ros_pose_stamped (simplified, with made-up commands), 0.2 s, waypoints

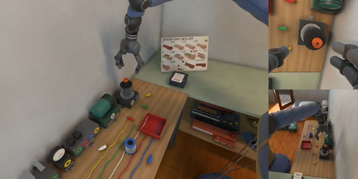R 848 -16 303, 18 1 -98, 97 17 18, 80, tips 0 -58 177, 15 45 178, -15 45 178. Camera 399 528 725, 46 -61 -64, -82 -57 -5
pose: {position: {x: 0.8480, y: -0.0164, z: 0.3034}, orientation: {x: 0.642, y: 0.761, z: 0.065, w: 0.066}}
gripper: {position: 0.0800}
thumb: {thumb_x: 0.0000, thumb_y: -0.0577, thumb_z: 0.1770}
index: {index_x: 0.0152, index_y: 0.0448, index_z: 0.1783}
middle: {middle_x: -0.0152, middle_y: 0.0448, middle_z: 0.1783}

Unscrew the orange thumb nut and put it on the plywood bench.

pose: {position: {x: 0.8685, y: -0.0214, z: 0.2858}, orientation: {x: 0.680, y: 0.732, z: 0.029, w: 0.026}}
gripper: {position: 0.0624}
thumb: {thumb_x: 0.0000, thumb_y: -0.0487, thumb_z: 0.1770}
index: {index_x: 0.0152, index_y: 0.0338, index_z: 0.1783}
middle: {middle_x: -0.0152, middle_y: 0.0338, middle_z: 0.1783}
